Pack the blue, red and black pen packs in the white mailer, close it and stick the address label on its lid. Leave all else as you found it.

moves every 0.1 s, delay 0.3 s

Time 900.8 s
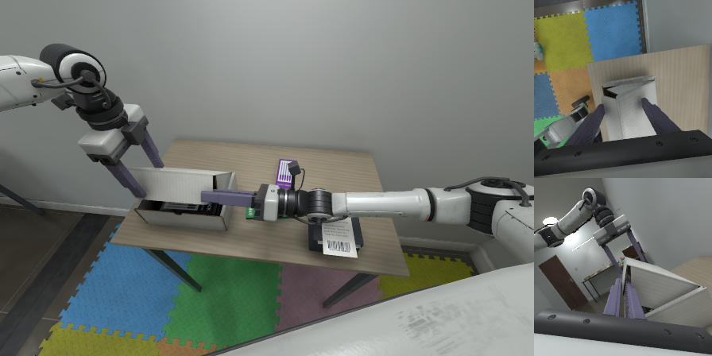C550 R462598320401499510508562578014e598574296 L426600333500600501511499599086e390524268 E486550

R511501500 L499501500500500500497
R521501498 L499501500500500500509
R527500498
R518499498
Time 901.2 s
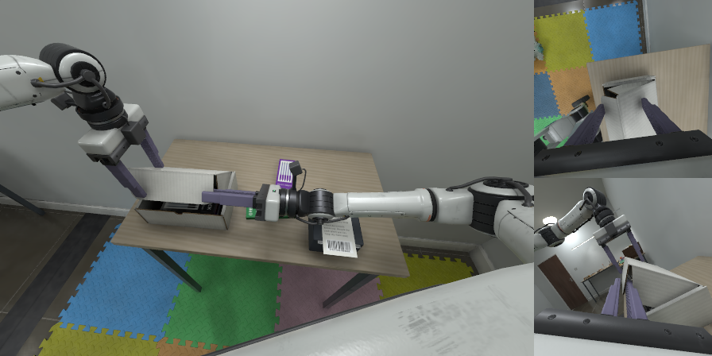C550 R464598320401500510508562578014e599574296 L426600333500600500511500599083e390524268 E486550

R505500499500500500500
hold
hold
R500500500 L500500500500500500500
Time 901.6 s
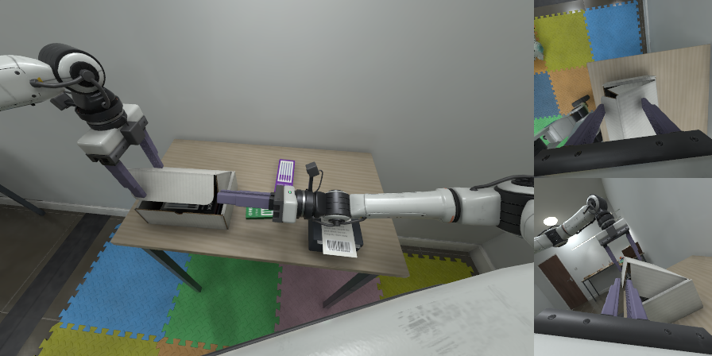C550 R472598319401500511508562578014e606569293 L426600333500600500511500599085e390524268 E486550

hold
hold
hold
hold
R515500499 L500501501
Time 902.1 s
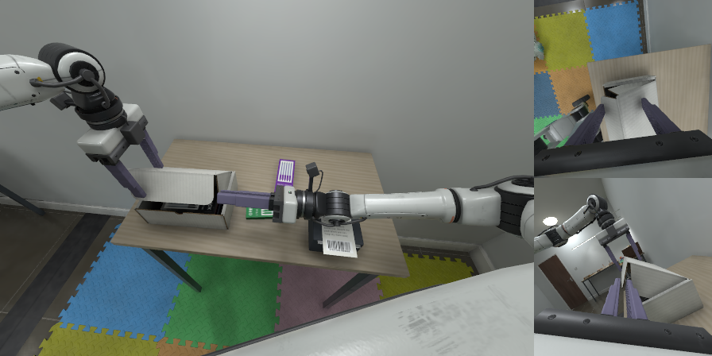C550 R472598319401500511508562578014e606569293 L426600333500600500511500599085e390524268 E486550

R528500497 L500501502500501500490
R521500498 L500502502500501500490
R506501499500500500500 L500502501500500500490
R499500500
hold
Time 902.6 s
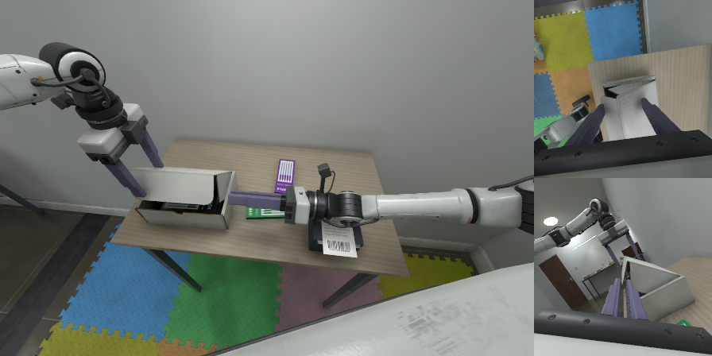C550 R480598319401500511509562578014e610566291 L426600333500600500511500599085e390524268 E486550

L499501499500500500490
L499501499500500500490
L500501499500500500490
L500501500499500500490
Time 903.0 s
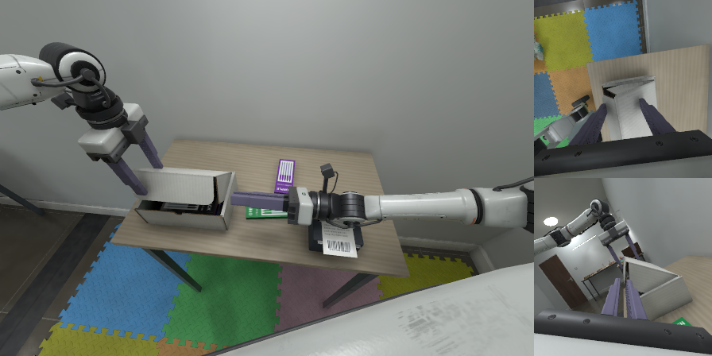C550 R480598318401500511509561578014e611565290 L426600334500600500511500599067e390524268 E486550

L500501499499500500490
hold
L500502499500501500497
hold
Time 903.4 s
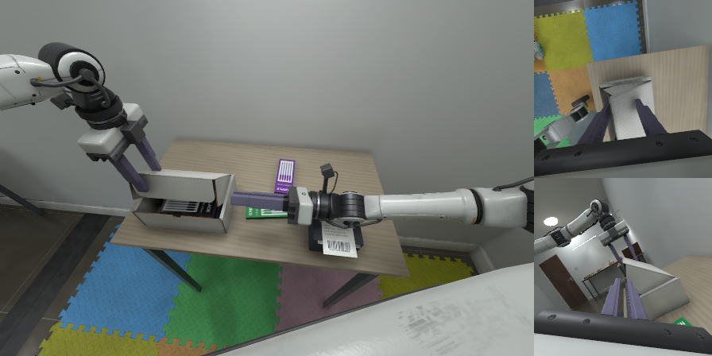C550 R480598318401500511509561578014e611565290 L426600334500600501511499599049e390524268 E486550

hold
L500502500499500500500
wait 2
L500500500500500500500
hold
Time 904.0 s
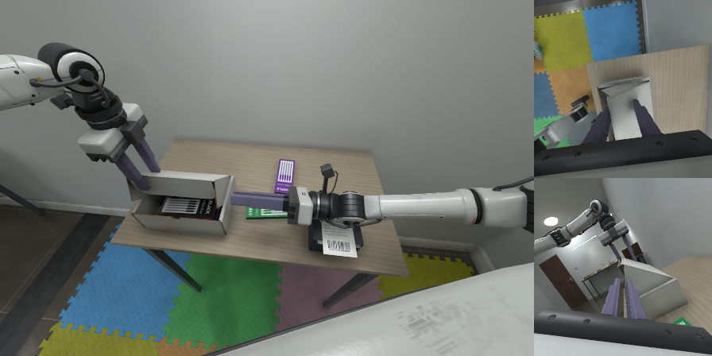C550 R480598318401500511509561578014e611565291 L426600334500600501511499599047e390524268 E486550

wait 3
L500502499499500500500
L499504497
L499507495
L499509494498500501500
L499511493
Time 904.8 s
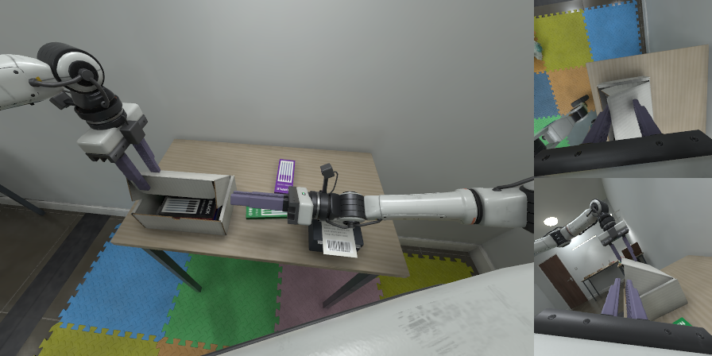C550 R480598318401500511509561578014e611565290 L426600334501600501511499599047e390524268 E486550

L499513492497501500505
L498515491497501500500
L498516489496501501513
L498515490
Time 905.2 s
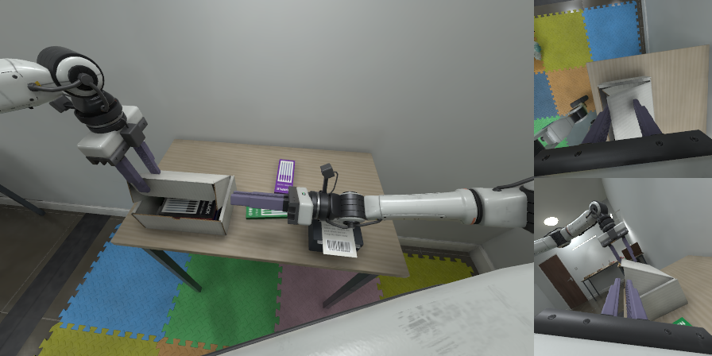C550 R480598318401500511509561578014e611565291 L426601333500600502511498599048e388525267 E486550

L499513490497500501514
L499514489
L499514489499500500508
L498514489
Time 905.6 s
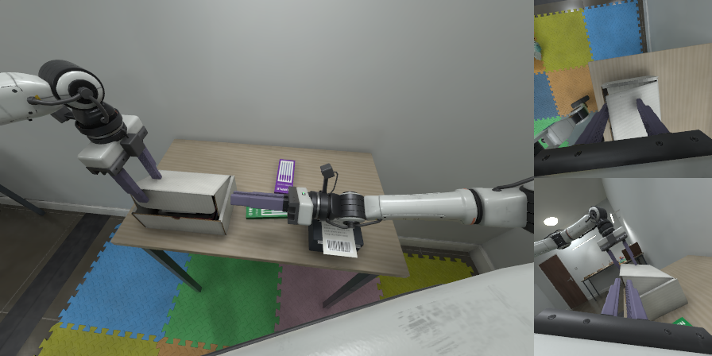C550 R480598318401500511509562578014e611565291 L426605329500600502511498599063e387526265 E486550

L498513491
L499513494
L499512496
L499511497
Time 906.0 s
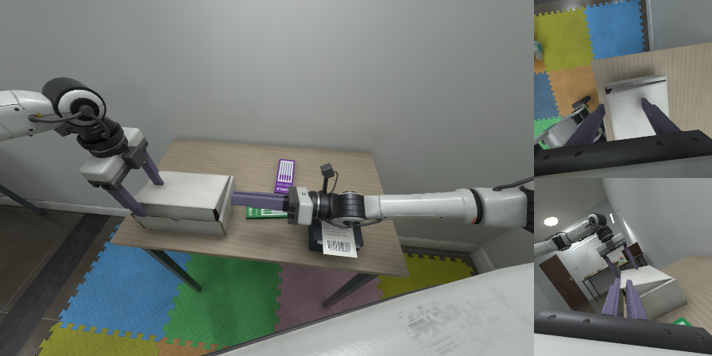C550 R480598318401500511509561578014e611565291 L425610325500600501511499599085e384528263 E486550

L499510498
L500507498
L500505498
hold
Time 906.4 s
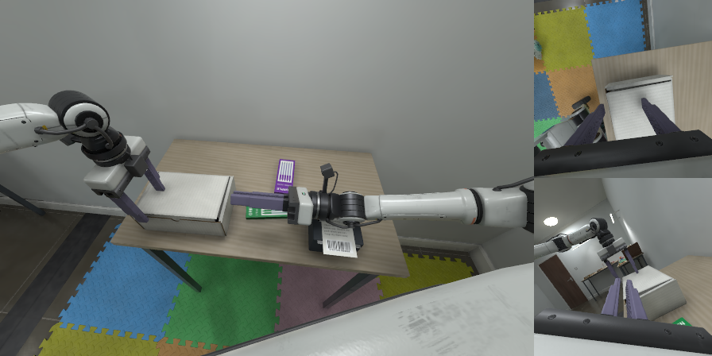C550 R480598318401500511509561578014e611565290 L425614324500600501511499599085e384530262 E486550

hold
hold
R504495496499501500515 L499496499
R509489491498501500500 L499490499498500500460
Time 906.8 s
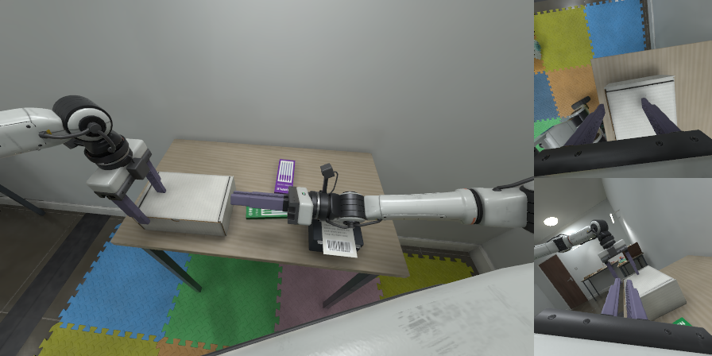C550 R480598318401500511509561578014e611565290 L425616324500600501511499599085e384530262 E486550

R518482484494504501500 L500483505499500500460
R527478479489507502500 L501481510500500500460
R536483478485510503500 L501482519500499500500
R543492480483513504500 L501486527500498500460
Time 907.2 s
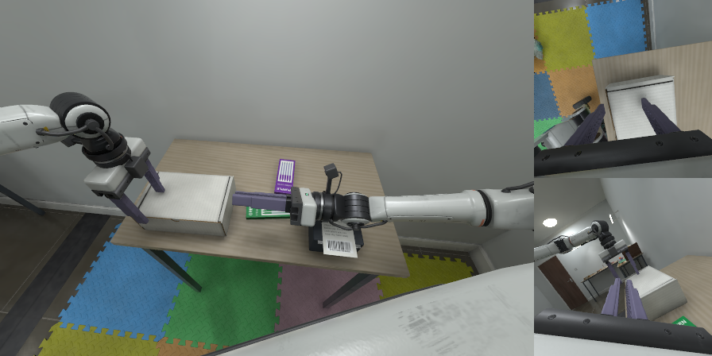C550 R482596316401500512509563577014e614564288 L425614323500600500511500599084e384530262 E486550

R547504483482516506500 L501491523500499500460
R548514487482518507500 L500494514500499500460
R548521488482520508500 L500497507501499500460
R548524488482521509500 L500499502501500500460
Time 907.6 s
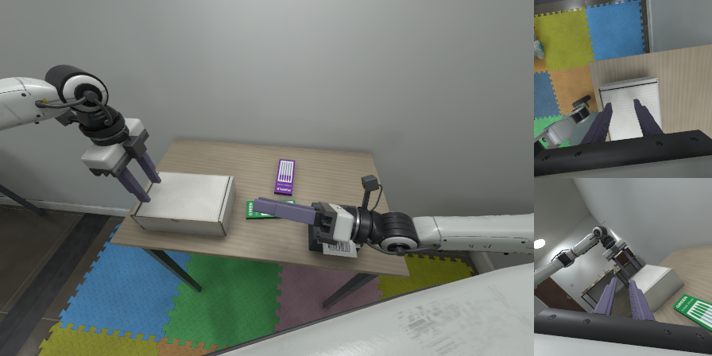C550 R497589307404501527517578560029e628556272 L425606331500600499510501600044e389527267 E486550

R548523486483522509500 L500500500500500501475
R548521483484523509500
R548516478485522509500 L500500500500500500500
R546510474486521509500
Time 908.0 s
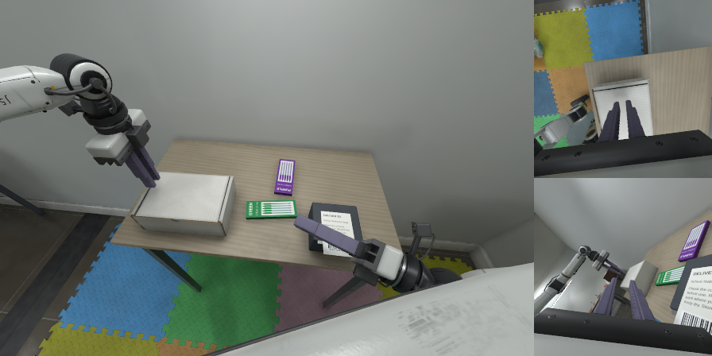C550 R518597301416502554521593530029e633548263 L425604335501600499509500600004e391527269 E486550

R542501470488520508500
R536494469490517507500
R524491476493512505500
R513491486496507503500
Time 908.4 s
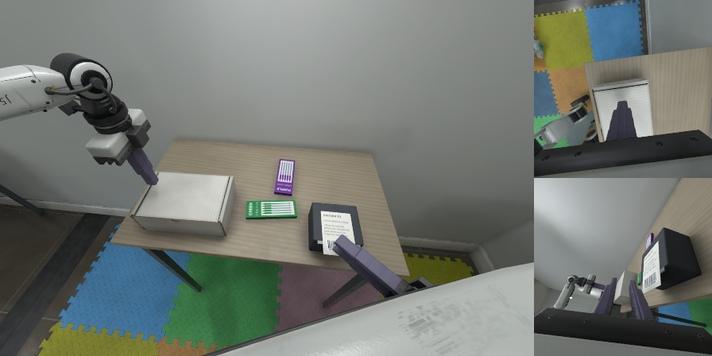C550 R539604292437508577514599501029e634548259 L425604335500600499509501600000e391527269 E486550

R503495497499503502500
R498499504
R497500504
hold
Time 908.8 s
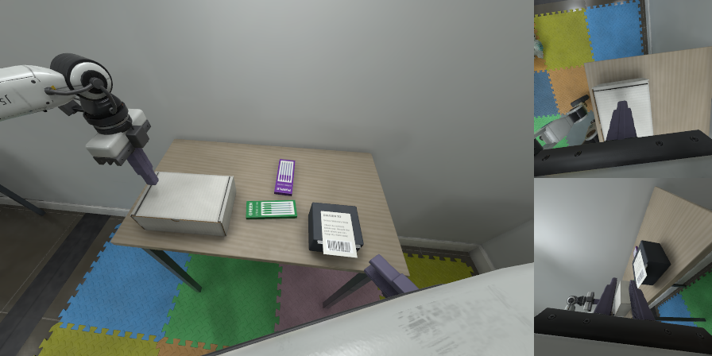C550 R551601282452515587507599487029e635547256 L425604335500600499509501600000e391527269 E486550

hold
hold
R499506501
R498514502
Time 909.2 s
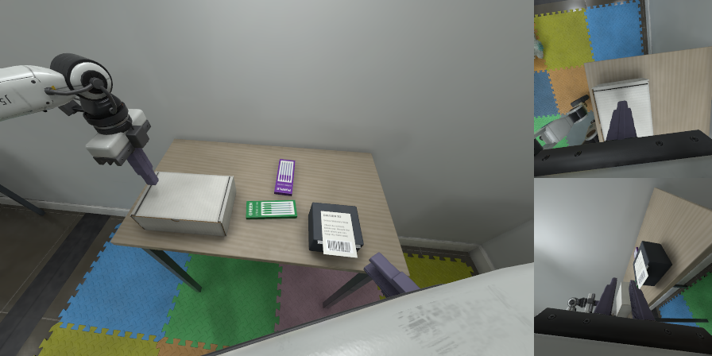C550 R550601283452514587506599487029e635548256 L425604335500600499509501600000e391527269 E486550

R498523504
R497529506
R496528508
R494522510499501501500
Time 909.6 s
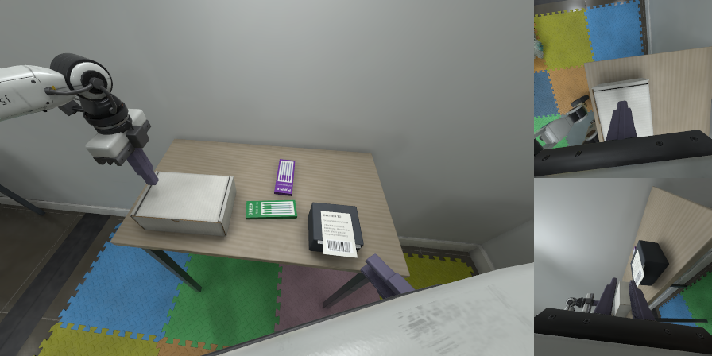C550 R550605284452514587506599487029e634550256 L425604335500600499509501600000e391527269 E486550

R492513514
R491506517
R492503514
R494502510
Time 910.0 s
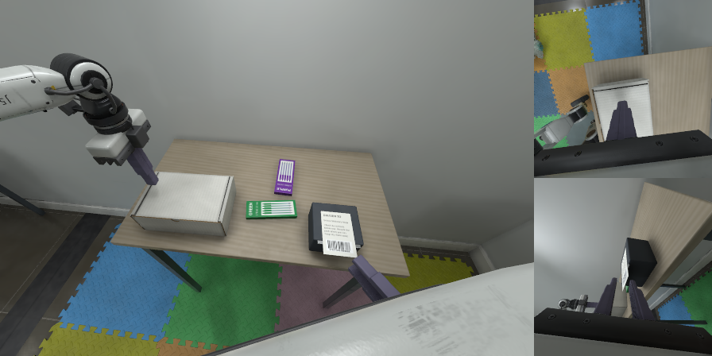C550 R547616288453513587504599487029e632559255 L425604335500600499509501600000e391527269 E486550

R498500505
R500498501
R500498500
hold
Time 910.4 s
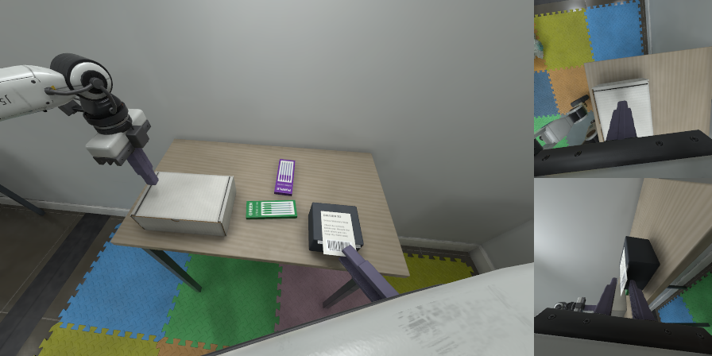C550 R544617293453514587505599487029e631561256 L425604335500600499509501600000e391527269 E486550

hold
R500500500500500500471
hold
hold
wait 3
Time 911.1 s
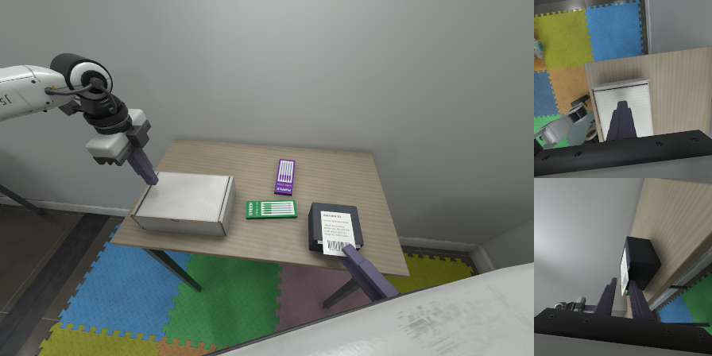C550 R544616293453514587505599487029e631561257 L425604335500600499509501600000e391527269 E486550

hold
hold
R501494498
R501487496500499498500
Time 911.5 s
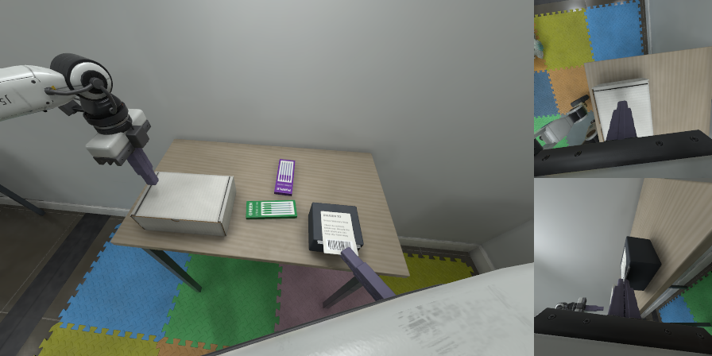C550 R544616293453513587504599487000e631561257 L425604335500600499509501600000e391527269 E486550

R497486497500498498500
R490489502501497499500
R476490509502493500500
R463490514503488500500e497501511
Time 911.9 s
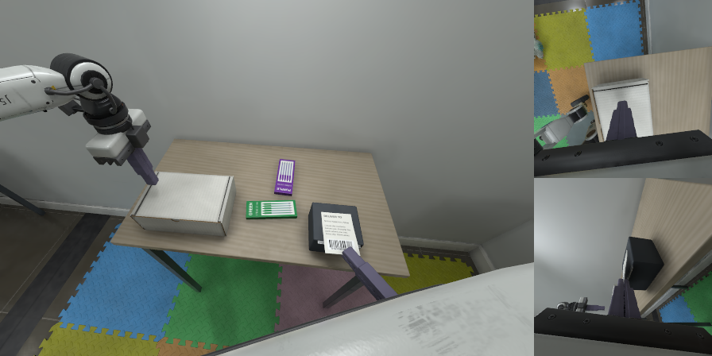C550 R545613293453514587504599487000e632559257 L425604335500600499509501600000e391527269 E486550

R454490518504483500500
R449489519503479501500 L500501500
R447488518502477501500
R448487517501475500500
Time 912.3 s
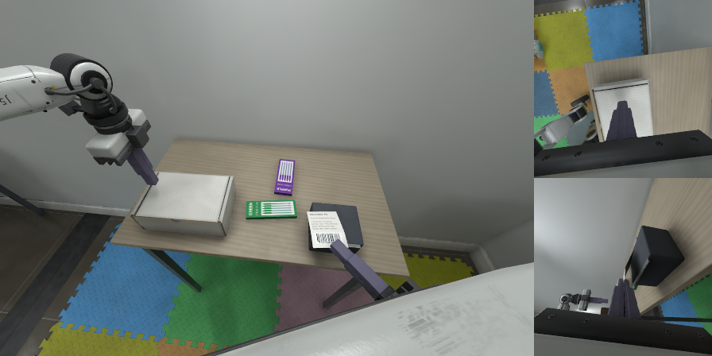C550 R535609296444512582506599490000e632558259 L425604335500600499509501600000e391527269 E486550

R448486517499473500500
R451486517498473500500
R460489515498477499500
R468491514498481499500
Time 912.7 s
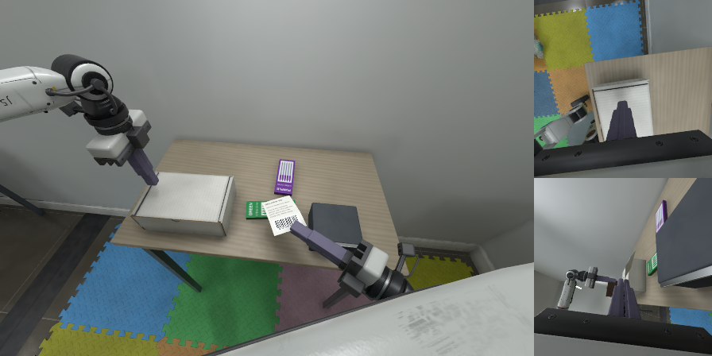C550 R512604304419508559507600497000e630558266 L425605335500600499509501600000e391527269 E486550

R471491513498483499500
R474493513498484498500
R476494513497485497500
R477494513497486497500
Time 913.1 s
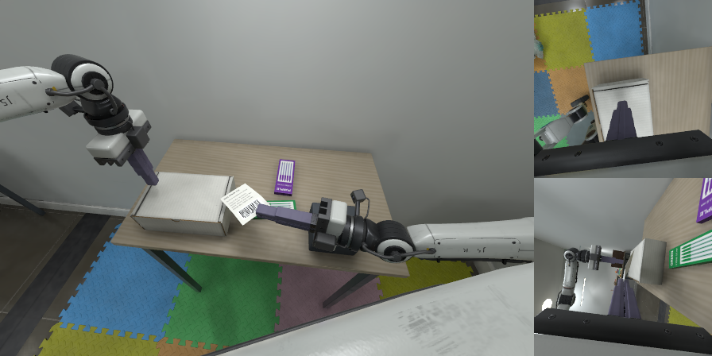C550 R493598311404509527508600497000e624560277 L425605335500600499509501600000e391527269 E486550

R476494513498485497500
R469496517498481496500
R462499523497477494500e426458550
R461501524498478493500e416466541
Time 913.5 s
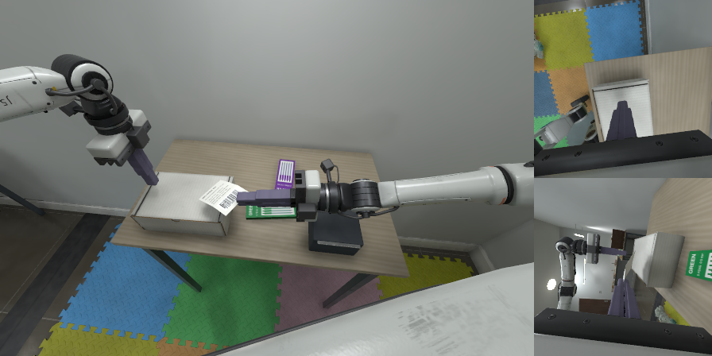C550 R482596316401513504512599497000e613551296 L425605335500600499509501600000e391527269 E486550

R463502524499481493500e422484525 Le500500500
R467504520499484494500e426499514
R470505518500487495500e433505505
R472504516501490496500e442513499
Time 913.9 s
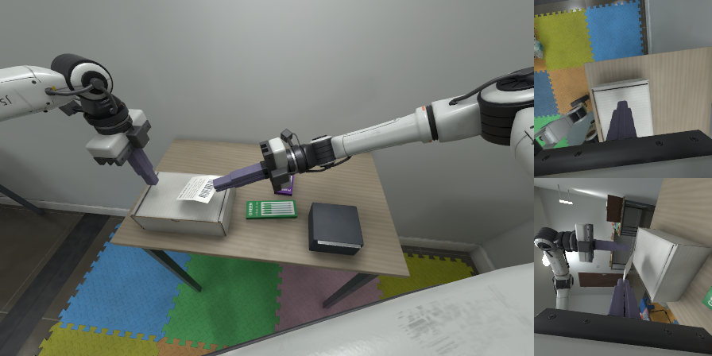C550 R467595325406520472521598499000e584536315 L425605335500600499509501600000e391527269 E486550

R481505510501494498500e458516497
R490507506500497499500e476515496
R496504504
L500500500
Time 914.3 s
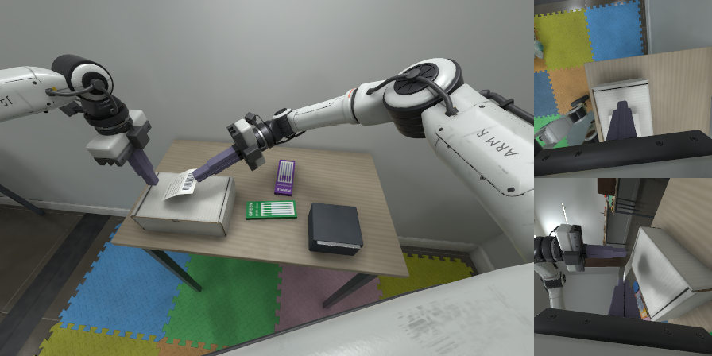C550 R454597333417527452529596504000e553539318 L425605335500600499509501600000e391527269 E486550

hold
hold
R500504501 L503502500
R501510502500500501500 L507505499
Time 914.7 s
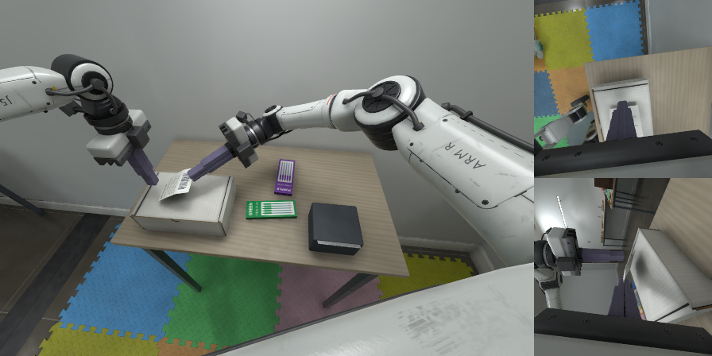C550 R451599334418528449529595505000e547543317 L425605335500600499509501600000e391527269 E486550

R503516501 L513510499
R504519501500500501500 L517513499501500500500
R506520500 L515515498
R506518500 L511516498
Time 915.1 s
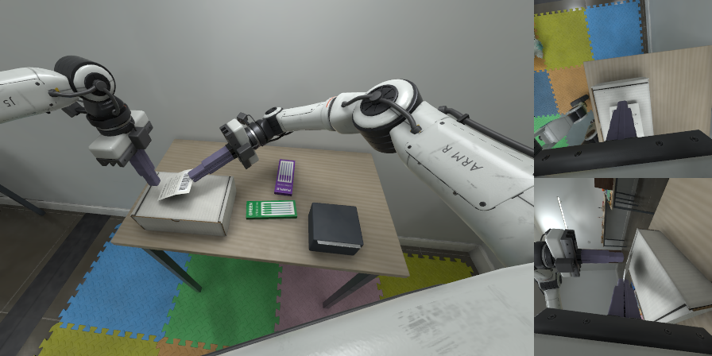C550 R451601335418527449529596505000e546545317 L427606335500600499509501600000e391528270 E486550

R505513500 L506516499
R503508500 L503514500e503504503
R501504500 L501510500e502502502
L500506500e501501501
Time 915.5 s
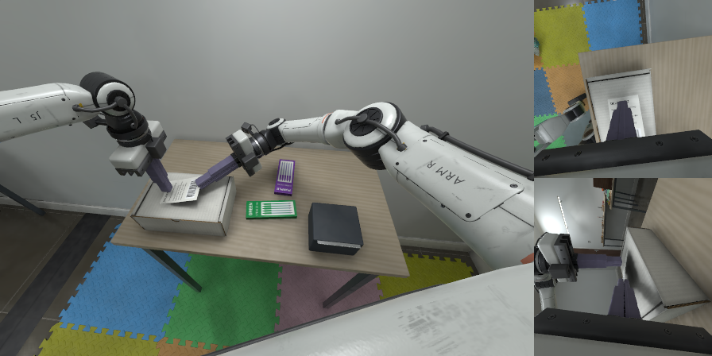C550 R454609335418526449528596505000e544552315 L433612334500600500509500600000e393530272 E486550

hold
hold
hold
R500500500500500500510
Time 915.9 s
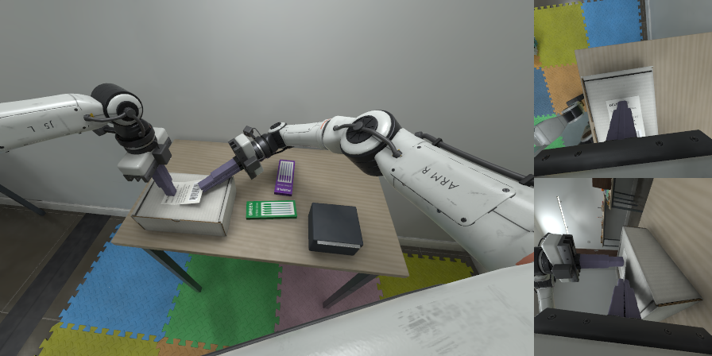C550 R454611335418526450528596505000e544554315 L434616335500600501509500600000e394531273 E486550

hold
hold
R500501500
hold
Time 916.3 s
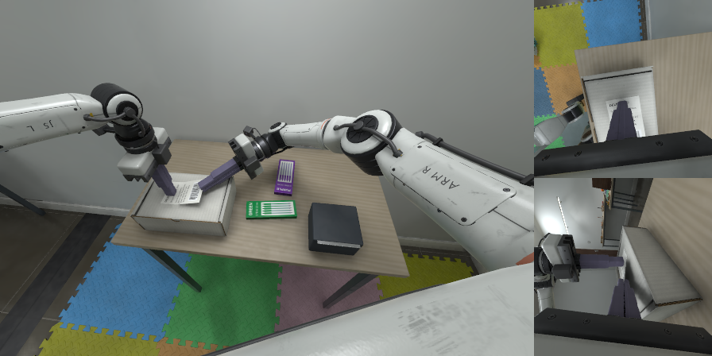C550 R454611335418526450528596504000e544554315 L434616334500600500509500600000e394531273 E486550

hold
R503498500
R509495499
R516490500
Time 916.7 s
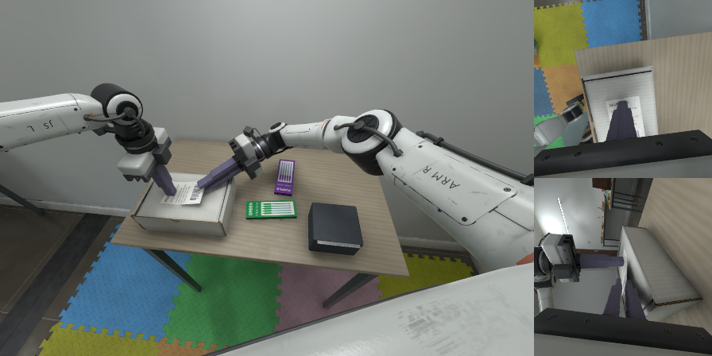C550 R455611335418526450528596504010e544554315 L434616334500600501509499600000e394531273 E486550

R520484503
R524477508500500500540
R528472515500499500540
R530472519500499500540 L499503500
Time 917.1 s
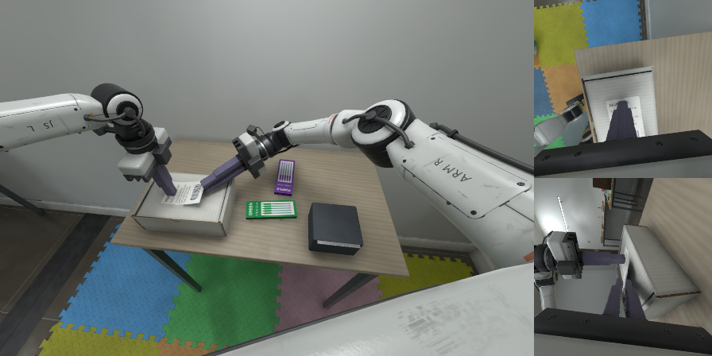C550 R458609335418526450528596505010e549550317 L434616335500600501509499600000e394531273 E486550

R530478519500500500540 L499499500
R525485515500500500540 L504496499
R516491509500499500530 L513494499
R507495504 L520496498
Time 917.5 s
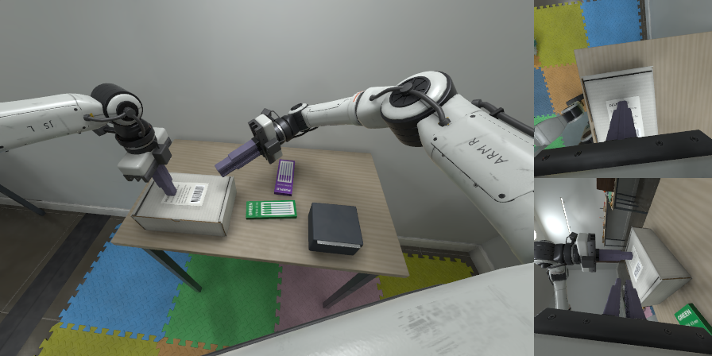C550 R470598340418527450528596505019e558541319 L434616334500600501509499600000e394531273 E486550

R502499501 L521502498
L517506499
L508508500
L502507500
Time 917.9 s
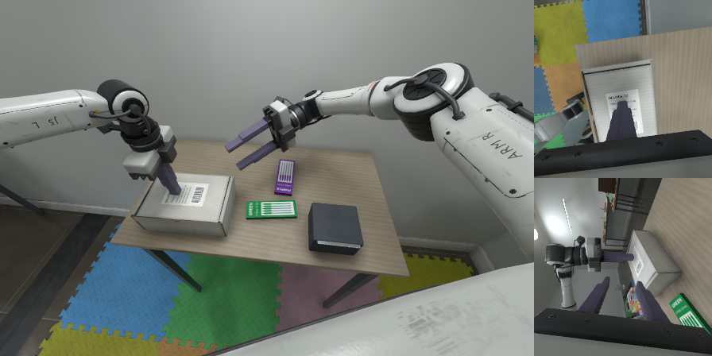C550 R478593345418527449528596505070e561539319 L439614334500600500509500600000e396530274 E486550

hold
hold
hold
L500503500
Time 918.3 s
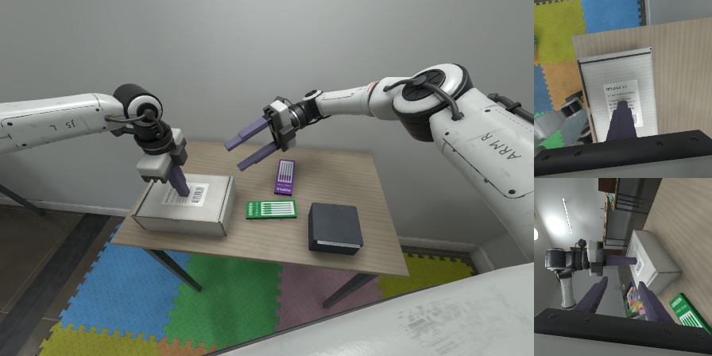C550 R478593345418527449528596505070e561540319 L443616334500600501509499600000e398531276 E486550

L500499500
L505496499
L513493499
L519496498
L522502498
L517507499
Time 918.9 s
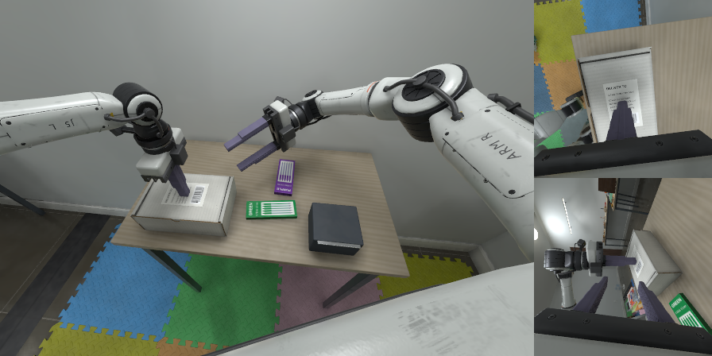C550 R478593345418527449528596505070e561539319 L444615333500600500509500600000e399531275 E486550

L508508500
L501507500
hold
hold
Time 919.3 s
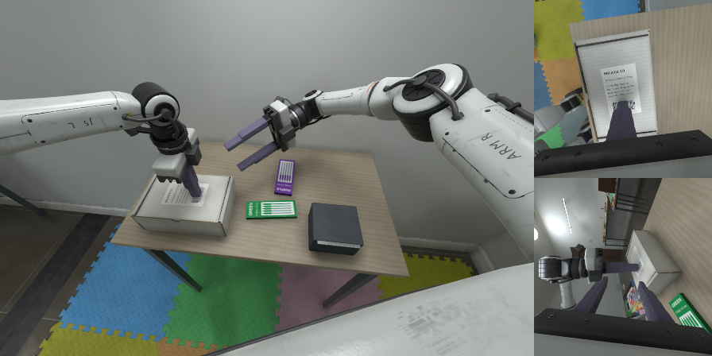C550 R478593345418527449528596505070e561539319 L452615333500600500509500600000e403531278 E486550

hold
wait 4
L500498500
L499490500500500500540
R500500501 L495478500500500500540
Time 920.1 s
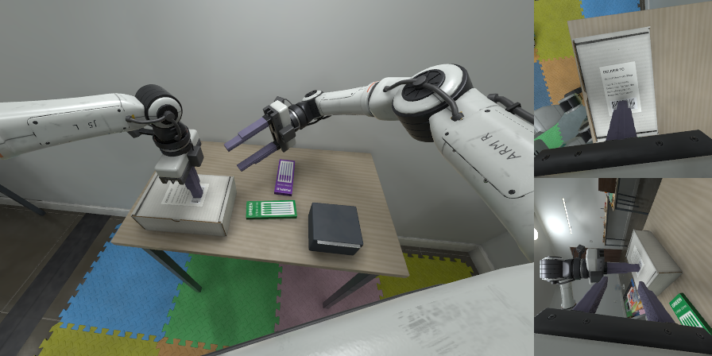C550 R478593345418527449528596505070e561540319 L453616333500600500509500600000e403532279 E486550

L489470499500500500540
L478468500500500500540
L468469499500500500540
L462468499500500500540
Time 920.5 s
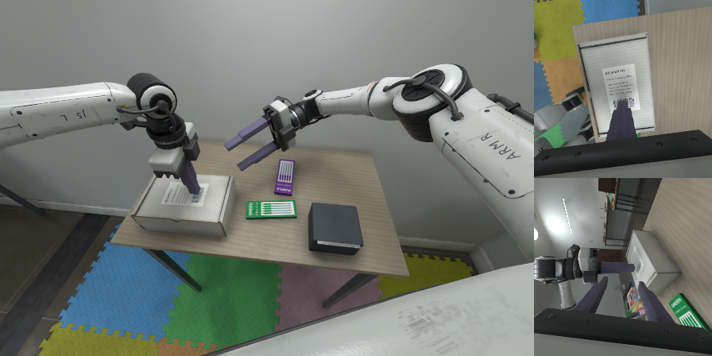C550 R478593345418527449528596505070e561540319 L451609333500600500509500600000e402529278 E486550

L462467499499500500532
L466470500e487487485
L471476500e490488487
L480484499
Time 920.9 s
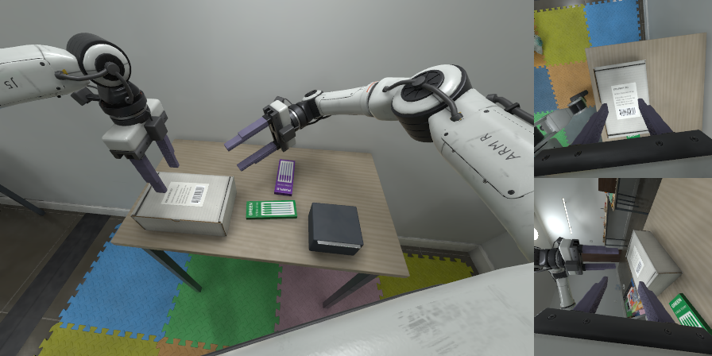C550 R478593345418527449528596505070e561540319 L437595332500600501509499600079e394523271 E486550

L489491499
L496496500
hold
hold
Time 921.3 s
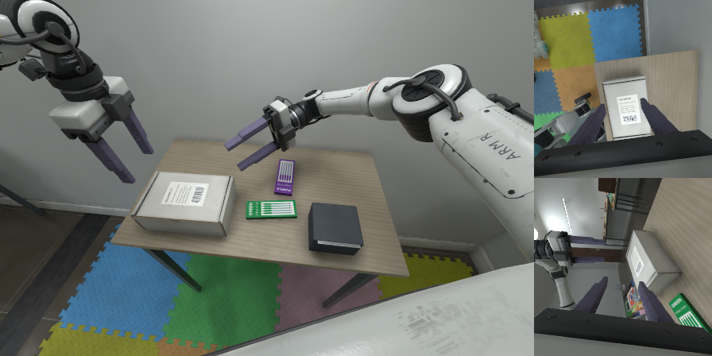C550 R478593345418527449528596505070e561540319 L426585332500600500509500600080e390518266 E486550

hold
hold
hold
hold
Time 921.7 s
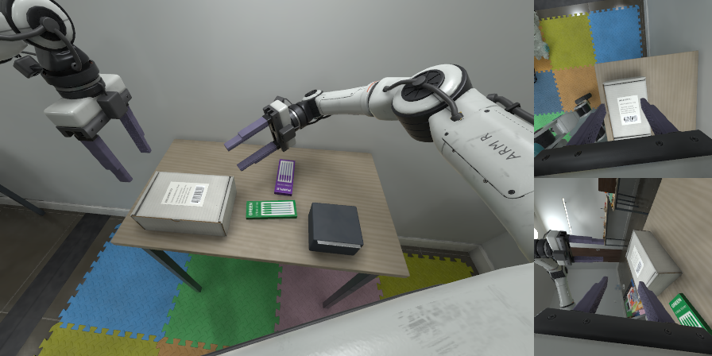C550 R478593345418527449528596505070e561540319 L426585332500600500509500600080e390518266 E486550

hold
hold
hold
hold
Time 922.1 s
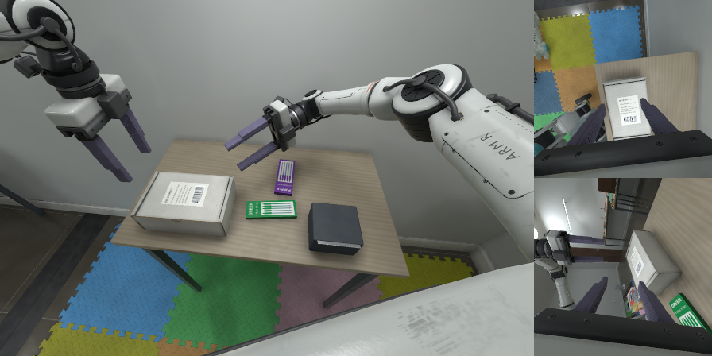C550 R478593345418527449528596505070e561540319 L426585332500600500509500600080e390518266 E486550

done
